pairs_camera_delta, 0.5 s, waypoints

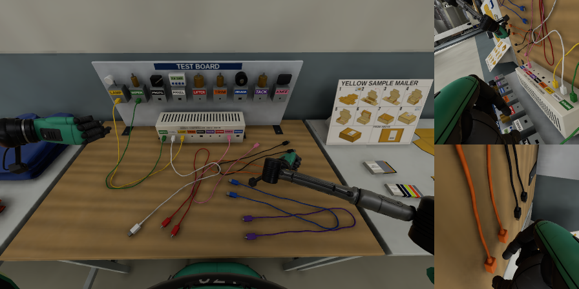R 319 115 625, 79 50 35, 9 -67 74, 15, tips 15 26 124, 15 68 126, 6 44 74, -10 40 66, -22 39 59. L -366 -54 493, 29 -39 88, -94 -29 18, 12, tips 16 -28 124, 15 -66 125, 7 -43 74, -10 -40 66, -22 -39 59. Base. Head 0 43. Camera 566, 0 -69 -73

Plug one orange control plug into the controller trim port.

R: position x=+6 y=+13 z=+15 rotation rx=+0.3 ry=-0.5 rz=+0.2 grip=-1 thumb thumb_x=+0 thumb_y=+2 thumb_z=+0 index index_x=+0 index_y=-3 index_z=+0 middle middle_x=+0 middle_y=+0 middle_z=+0 ring ring_x=+0 ring_y=+0 ring_z=-1 little little_x=+0 little_y=+0 little_z=-1 | L: position x=+0 y=+0 z=+0 thumb thumb_x=+0 thumb_y=+0 thumb_z=+0 index index_x=+0 index_y=+0 index_z=-1 middle middle_x=+0 middle_y=+0 middle_z=+0 ring ring_x=+0 ring_y=+0 ring_z=+0 little little_x=+0 little_y=+0 little_z=+0 | base forward=+0 left=+0 turn_left=+0.0
